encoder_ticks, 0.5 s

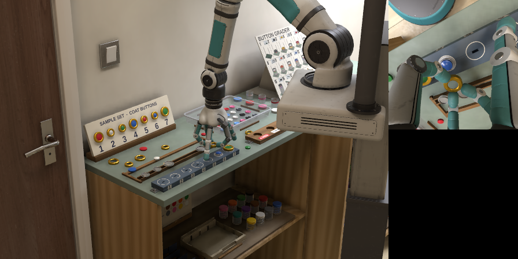R joints 19 46 123 0 11 -3, 440 -131 45, 1 0 -100, 96 -27 1, 25, tips 0 -21 132, 99 -32 141, 12 17 132, -12 17 132, -94 -30 143. Torso joints 850. Base. Camera -89 1738 955, 28 -87 -40, -95 -30 -1
2265,2569,3444,2044,2173,2012,25,0,-21,132,99,-32,141,12,17,132,-12,17,132,-94,-30,143,850,0,0,2048

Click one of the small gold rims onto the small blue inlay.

2262,2579,3474,2048,2139,2004,11,0,-18,130,102,-34,138,10,14,130,-11,15,130,-94,-31,143,850,0,0,2048
